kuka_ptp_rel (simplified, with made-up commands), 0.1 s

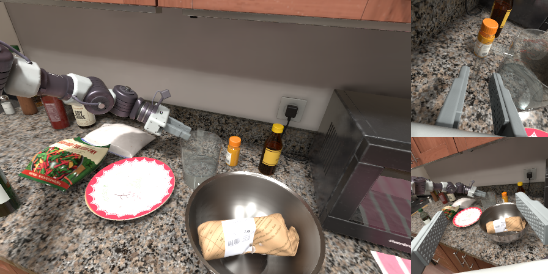R joints 35 59 -3 144 -44 9 -78, 407 -94 382, 37 93 -7, 93 -37 -2, 104. L joints 86 72 -120 65 6 37 -96, 631 506 109, 74 -48 -47, -54 -84 0, 29. Torso joints 796. Camera 336 12 464, 50 69 -53, 83 -56 5

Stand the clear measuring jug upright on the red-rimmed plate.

L: PTP_REL {A1 -1.07, A2 -1.37, A3 0.44, A4 -1.60, A5 0.64, A6 0.43, A7 0.32}
